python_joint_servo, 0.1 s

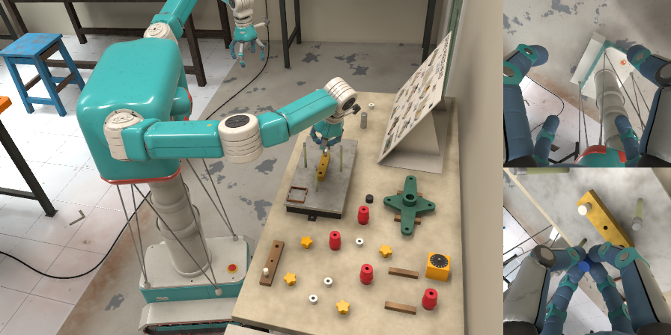R joints 92 40 -81 59 -61 85 -39, 560 -146 153, -18 30 -94, -28 -93 -25, 9, tips 0 -11 122, 11 0 123, 0 11 122, -11 0 123. L joints 99 91 -81 129 -69 86 39, 340 318 213, -1 0 -100, 95 -33 -1, 95, tips 0 54 123, 54 0 123, 0 -54 123, -54 0 123. Torso joints 395. Base. Camera 458 -1177 983, -9 75 -66, 99 1 -13
right.servo_j([1.609, 0.700, -1.410, 1.034, -1.059, 1.482, -0.680])
right.gripper.move(0.009)
right.move_thumb(0.000, -0.011, 0.122)
right.move_index(0.011, 0.000, 0.123)
right.move_middle(0.000, 0.011, 0.122)
right.move_ring(-0.011, 0.000, 0.123)
left.servo_j([1.733, 1.593, -1.420, 2.260, -1.199, 1.505, 0.678])
left.gripper.move(0.095)
left.move_thumb(0.000, 0.054, 0.123)
left.move_index(0.054, 0.000, 0.123)
left.move_middle(0.000, -0.054, 0.123)
left.move_ring(-0.054, 0.000, 0.123)
torso.move(0.395)
base.move(0.000, 0.000, 0.000)

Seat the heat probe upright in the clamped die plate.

right.servo_j([1.533, 0.772, -1.370, 1.118, -1.000, 1.359, -0.521])
right.gripper.move(0.000)
right.move_thumb(0.000, -0.002, 0.117)
right.move_index(-0.006, 0.000, 0.113)
right.move_middle(0.000, -0.003, 0.114)
right.move_ring(0.005, 0.000, 0.114)
left.move_thumb(0.000, 0.055, 0.123)
